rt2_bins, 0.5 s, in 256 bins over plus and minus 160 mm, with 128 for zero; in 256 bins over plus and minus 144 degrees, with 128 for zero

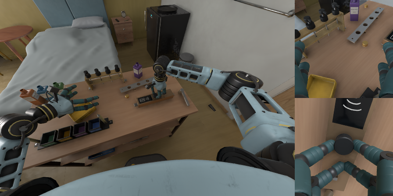R 503 -132 56, -1 0 -100, 91 41 -1, 21, tips 19 -18 131, 19 19 131, -19 6 126, -19 -5 126. L 440 247 192, 76 -47 -44, -56 -82 -9, 112, tips 19 66 131, 19 -66 131, -19 -66 131, -19 66 131. Base. Camera 124 -10 568, 57 -8 -82, -14 -99 0

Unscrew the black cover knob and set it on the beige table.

0 128 128 128 128 128 129 242 128 128 128 128 128 128 128 128 128 128 128 128 128 128 128 128 128 128 0 128 128 128 128 128 128 128 128 128 128 128 128 128 128 128
